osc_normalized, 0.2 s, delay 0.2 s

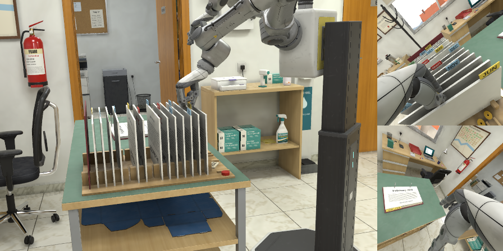R 557 77 1283, 0 0 -100, 100 0 0, 104, tips 9 -10 133, 25 112 135, 7 113 135, -11 113 131. L 258 606 1065, 0 0 -100, -66 -75 0, 0, tips 17 -43 134, 18 -58 135, 7 -47 75, -11 -44 67. Base. Camera -584 1764 1333, 57 -79 -23, -81 -58 -3

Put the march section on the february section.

[-0.002, -0.003, 0.001, 0.000, 0.000, 0.000, -1.00, 0.000, 0.000, 0.000, 0.000, 0.000, 0.000, 0.000, 0.000, 0.000, 0.000, 0.000, 0.000, 0.114, -0.104, 0.233, 0.000, 0.000, 0.000, 1.00, 0.000, -0.001, -0.006, 0.000, 0.000, 0.000, 0.000, 0.000, -0.008, 0.000, -0.006, -0.007, 0.000, 0.000, 0.000]
